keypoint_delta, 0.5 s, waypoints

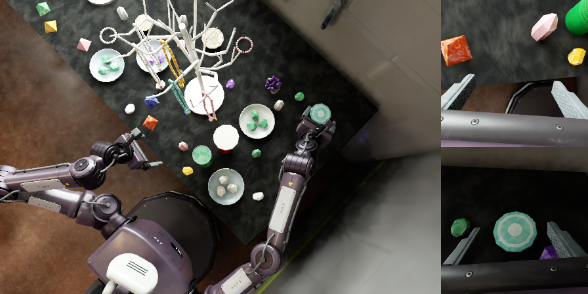R 356 1114 238, 43 62 66, 84 0 -54, 92. L -254 1099 116, 41 90 14, 57 -13 -81, 110. Camera 1161, 0 99 12, 100 0 0

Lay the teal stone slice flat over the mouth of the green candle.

R513525521499499501499500502 L500500500500501501500501501
